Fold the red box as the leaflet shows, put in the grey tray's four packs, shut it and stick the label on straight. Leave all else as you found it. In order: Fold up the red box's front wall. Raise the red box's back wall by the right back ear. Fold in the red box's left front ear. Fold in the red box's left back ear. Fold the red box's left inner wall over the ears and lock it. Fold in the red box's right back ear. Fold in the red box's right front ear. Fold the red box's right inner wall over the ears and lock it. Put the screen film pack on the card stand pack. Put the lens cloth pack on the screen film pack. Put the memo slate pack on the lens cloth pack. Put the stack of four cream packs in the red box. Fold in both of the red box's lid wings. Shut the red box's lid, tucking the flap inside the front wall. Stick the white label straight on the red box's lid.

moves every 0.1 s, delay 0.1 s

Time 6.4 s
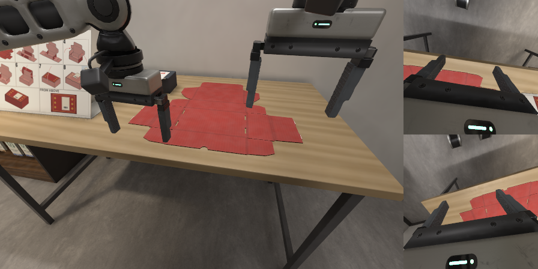C536 R533533315500600500403500526110e588491269 L466555326501600500403501526110e399511302

hold
R500498500 L500498500
R500494500e500494500 L500494500e500494500
R500488500e500487500 L500488500e500488500
R500483500e500482500 L500483500e500482500
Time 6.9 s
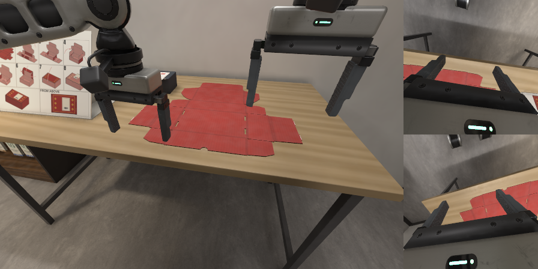C536 R533533315500600500403500526110e588491269 L466554326501600500403501526110e399511302

R500478500e500480500 L500479500e500479500
R500474500e499477500 L500474500e501477500
R500475500e499477500 L500474500e501477500
R500478500e500478500 L500477500e500478500
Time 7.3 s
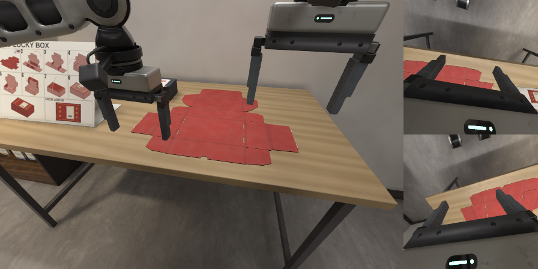C536 R533532315500600500403500526110e587491269 L466553326500600500403501526110e400511302

R500478500e500478500 L500478500e500478500
R500478500e500478500 L500478500e500478500
R500478500e500478500 L500478500e500479500
R500479500e500479500 L500479500e500479500
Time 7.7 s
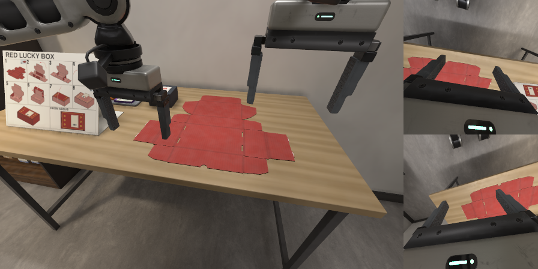C536 R533531315500600500403500526110e587492269 L466553326500600500403501526110e400512302

R500480500e500480500 L500481500e500479500
R500480500e500480500 L500481500e500480500
R500480500e500480500 L500480500e500480500
R500481500e500480500 L500480500e500480500
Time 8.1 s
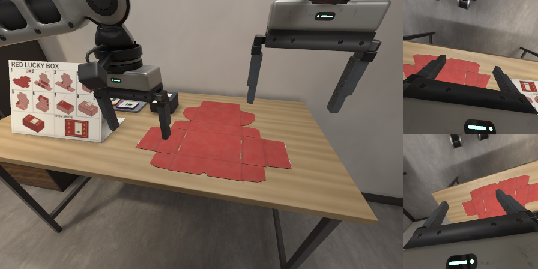C536 R533531315500600500403500526110e587491269 L466553326500600500403501526110e400511301

R500481500e500480500 L500480500e500480500
R500480500e500480500 L500481500e500480500
R500479500e500480500 L500480500e500480500
R500480500e500480500 L500480500e500480500
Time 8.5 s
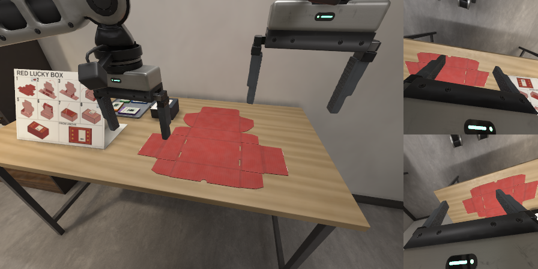C536 R533531315500600500403500526110e587491269 L466553326500600500403501526110e400511301

R500484500e501481500 L500483500e499481500
R500489500e502484501 L500489500e499484500
R500495500 L500495500
hold
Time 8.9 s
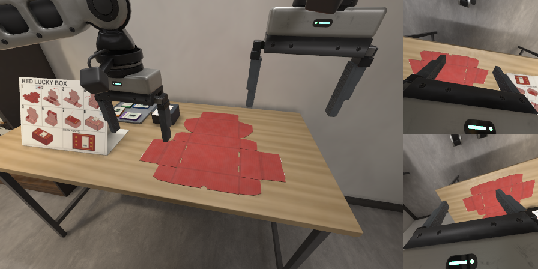C536 R533533315500600500403500526110e588491269 L466555326501600500403501526110e399511302

L500500500
hold
hold
hold
B506500503
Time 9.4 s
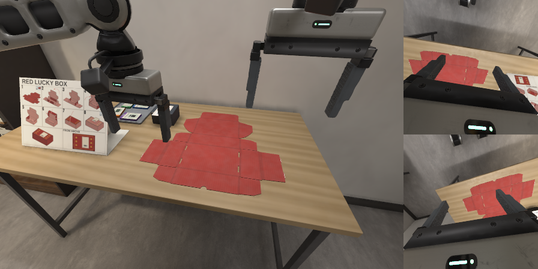C536 R533533315500600500403500526110e588491269 L466555326501600500403501526110e399511302

B517500509
B531500517
B544501524
B553502530
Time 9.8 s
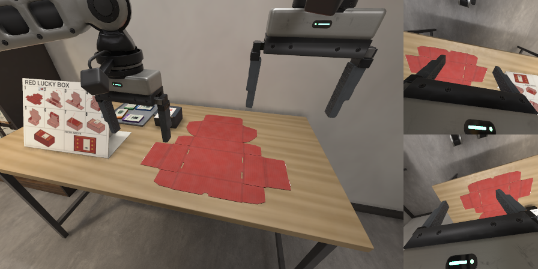C536 R533533315500600501403500526110e588491270 L466554326500600500403500526110e399511302

L499500501 B559502533
R499500501 B561502534
B560502533
B554501530
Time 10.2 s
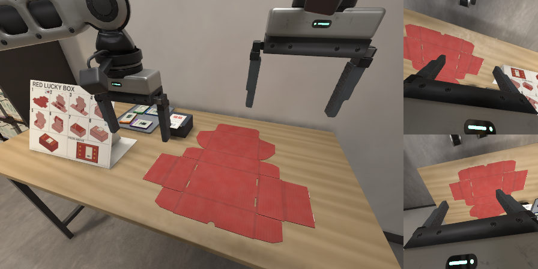C536 R533533315500600500403500526110e587491269 L466554326501600500403501526110e399511301

B545501525
B533501519
R500499498 L500500499 B520501511
hold
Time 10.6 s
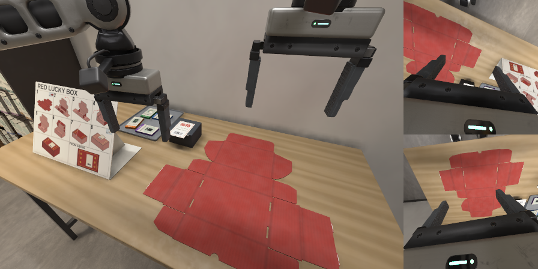C537 R533533315500600500403500526110e587491269 L466555326501600499403501526110e399511301

hold
hold
hold
L500500501
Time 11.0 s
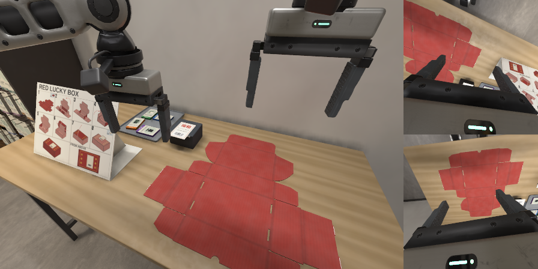C536 R533533315500600500403500526110e588491269 L466555327500600500403501526110e399511302

hold
hold
hold
R486511493493510518500
R471520487486521537500
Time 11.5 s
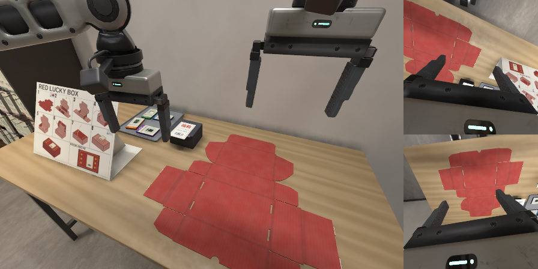C536 R533533315500600500403500526110e588491269 L466555326500600500403501526110e399511301

R470515487482528543500
R472504490480530541500e538538488
R477495495477532538500e533534484
R484489502474533536500e531535481
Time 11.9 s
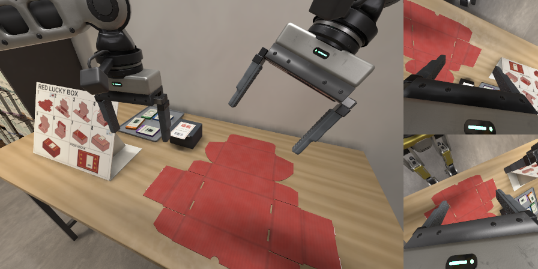C536 R520538310438578489438460568110e606510265 L466555327501600500403501526110e399511301

R493486509473533534500e528534479
R501486514472533532500e525529476
R510489519470533530500e522526474
R518493523468533529500e520522471
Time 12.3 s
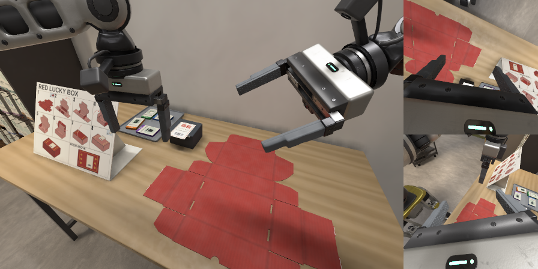C536 R518533314407536505497480598110e617523256 L466555327501600500403501526110e399511301

R526499525467533528500
R532503528467532527500
R533501536467533526500
R533497545468534525500
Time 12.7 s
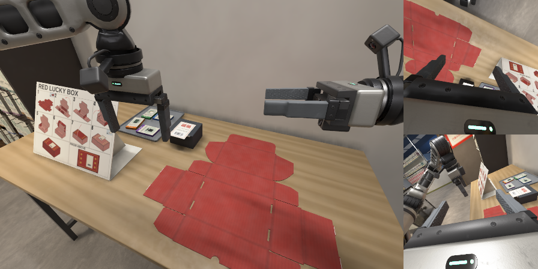C536 R530532326409508541541536584110e623529245 L466554327501600500403501526110e399511302

R535499546468534525500
R540507543467533525500
R543517536466533525500
R545526528465533524500
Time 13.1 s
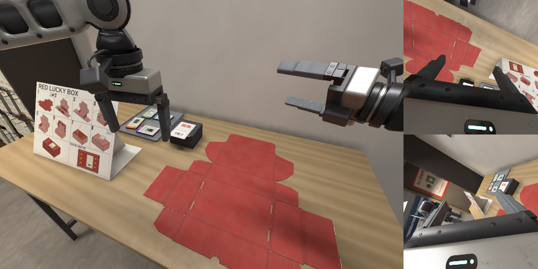C536 R543533342433507574549579537110e623525244 L466554327501600500403501526110e399511301

R544536516464533522500e493469500
R543542506464533521500e492471501
R540549493463533520500e493478501
R537551482463534519500e498495501
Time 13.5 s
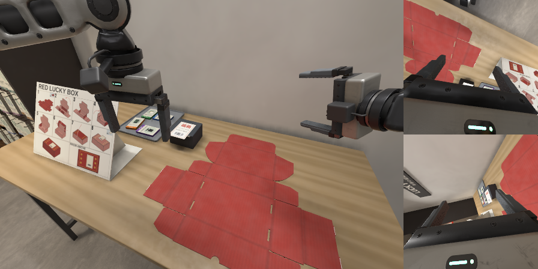C536 R564550350471539588513592464110e619511244 L466555327500600500403500526110e399511302

R530553468461533517500e502508501
R524552456459532516500
R518547443458532513500
R513540433457531510500
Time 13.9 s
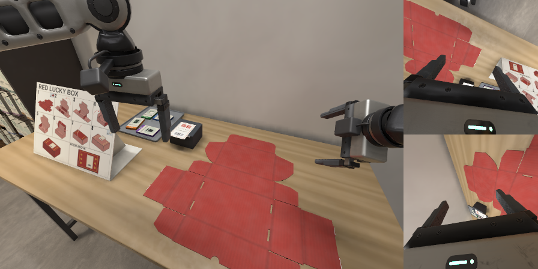C536 R577573335494580560465555424110e620512244 L466555326500600500403501526110e399511301

R508529423456529507500e500502501
R501520425457525504500 L502503499500502500470
R485521463472511501500 L513517493501513500500
R471526507489497499460 L524533486501524501500
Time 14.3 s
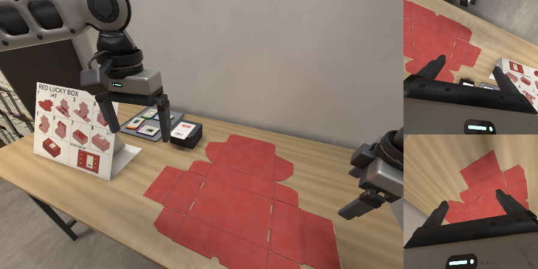C536 R579585305499600504432503427110e619513248 L467556326501600500404500529084e400512303

R463530529498489499460 L529541484501530501500
R462530533500488500460e470508548 L529541483502531501500
R462529533501488500480 L529540482502531500500
R462529533501488500500 L530540483501530500500e527510518
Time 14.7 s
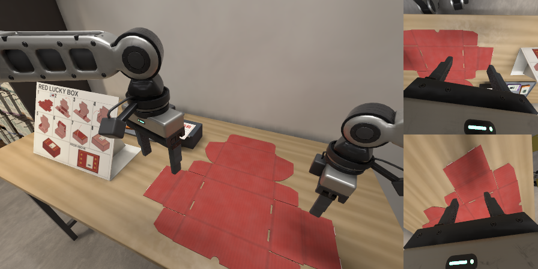C536 R563597316500600499443499418050e606516268 L479573319499600503426498567080e410516310

R462530533501487501500 L530541483501530500500e531511518
R465532531501488501500 L530541483502530501500e534515518
R472534525502490500500 L529540482502531501500e536517516
R480536518502493500500 L530540482502531500500e536518514
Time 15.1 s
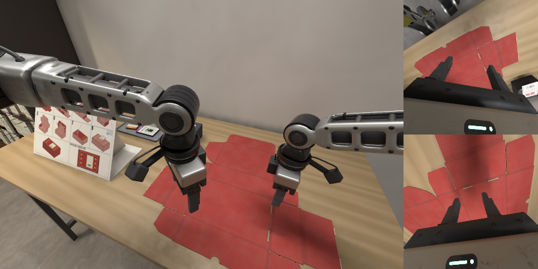C536 R548611328500600499458499409050e591526282 L492591311500600505463495593080e425522318

R490535510 L530540483501530500500e539520511
R496531505 L529540483501530500500
R499530499 L528539484502529500500
R500529497 L527536485502527500500
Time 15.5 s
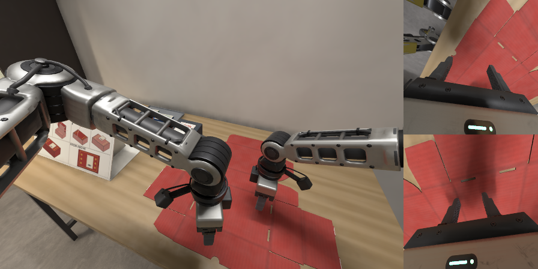C536 R544625332500600500462500408050e586536286 L505608304502600507509493599080e441532322

R501520497 L522530487501522501500
L516523492500516501500
L509512497500509500500
L503504500
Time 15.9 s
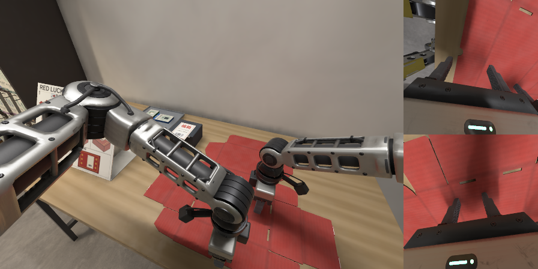C536 R544627332500600500462500408050e586537286 L514620299503600508538492592080e452538323

hold
hold
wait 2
L501500503
hold
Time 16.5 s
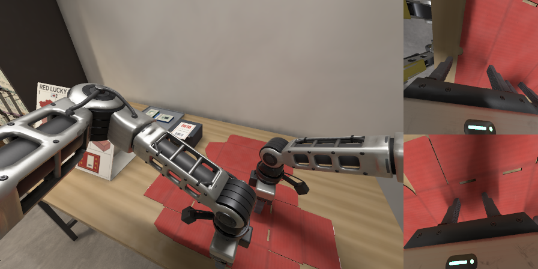C536 R544627332500600500462500408050e587537286 L514620299503600508538491592080e451538323

L501500503
hold
hold
hold
L500510501
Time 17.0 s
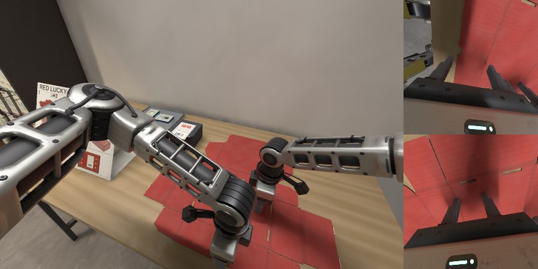C536 R544627332500600500462500408050e587537286 L514620300503600508538491592080e451538323

L500519501
L501518501
L501512503
L503506508
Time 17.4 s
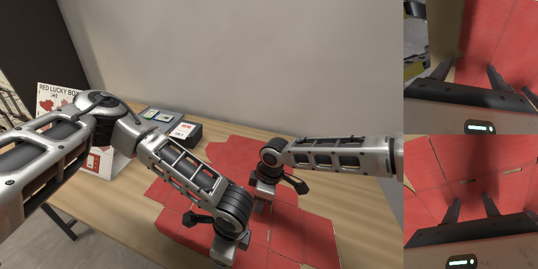C536 R544627332500600500462500408050e587537286 L514626299503600508538491592080e452542322

L505502511e503497500
L505502514
L505501512
L504498511502500499500
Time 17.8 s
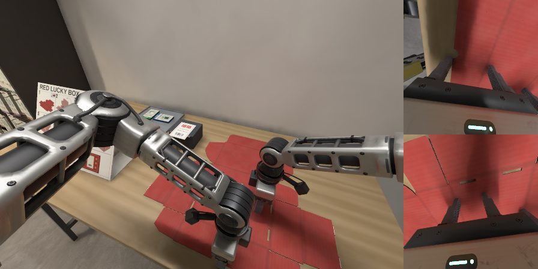C536 R544627333500600500462500408050e587537286 L515626302502600506539493592082e453541322

L504493511503500498500
L504484511505499498500
L505476513506499497500
L507474517508499496500
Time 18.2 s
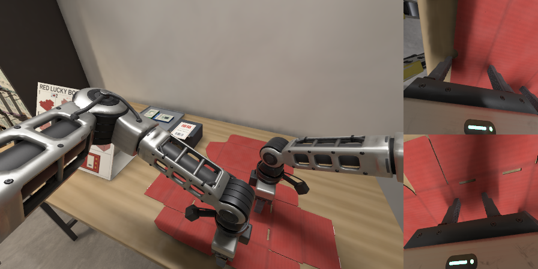C536 R544627333500600500461500408050e587537286 L515622302503600509539491592082e452538323

R500520496 L508477519509499496500
L501490510505499498500
L490507499499499500500
L478527492494499502500
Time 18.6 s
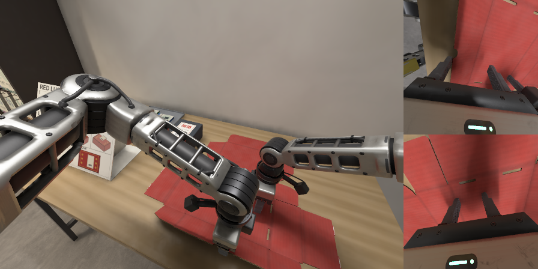C536 R544627333500600500461500408050e586537286 L515615305506599515538484591080e449535323

L473536493494500502500e483516500
L480526503
L489509513
L496499515
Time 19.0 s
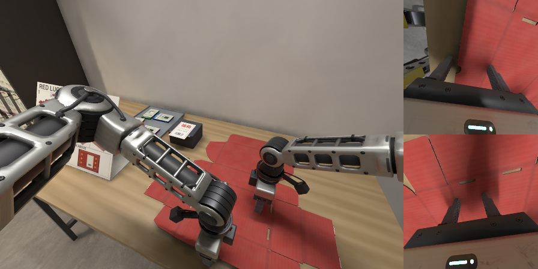C536 R544626333500600500461500408050e587536286 L506626303504600508539491592080e443539323

L500496510
L503491507501500500500
L503486508503500499500
L505478512505500498500
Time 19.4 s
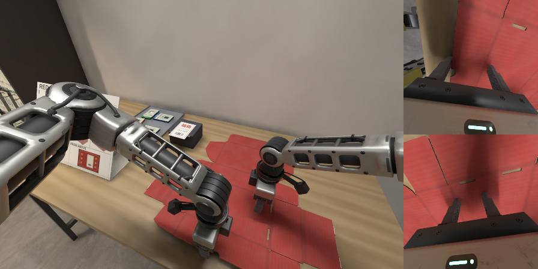C536 R544626333500600500461500408050e587536286 L505623307504600509538490592081e442536323

L507472517508500497500
L510472523513500495500
L512475529515500493500
L514483535512499494500
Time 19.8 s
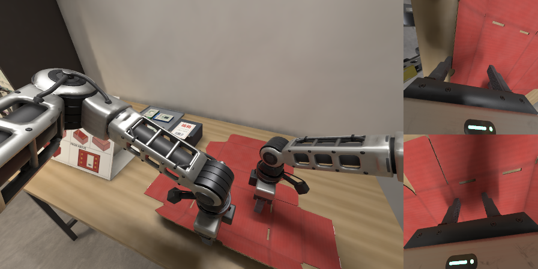C536 R544626333500600500461500408050e587536286 L508612313509597522538476589081e440530323

L515494537507499497500e504494500
L515504535504500499500
L513513531
L507524519
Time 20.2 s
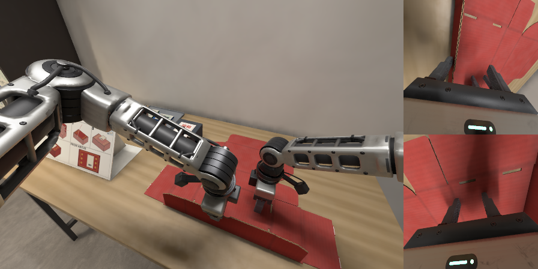C536 R544626333500600500461500408050e587536286 L513610324513594530537467587080e442529323

R500518496499502500500 L502531508
R500504496499514501500e502498499 L500530502
R501489496499529502500e507489497 L500524500
R506479500499537502500e510483495 L499520500e504511500
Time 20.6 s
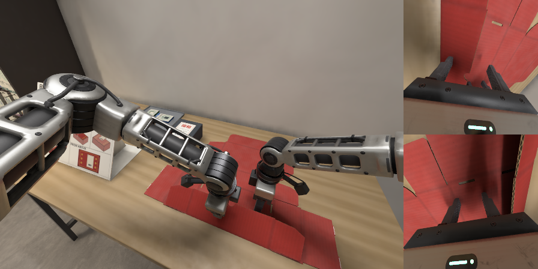C536 R544626331499600499449499414050e588535285 L515618329514594531537466587078e444535323

R512476505499538503500e512483493 Le503509500
R522488507499537503500
R531498509499536503500
R536503510499536503500
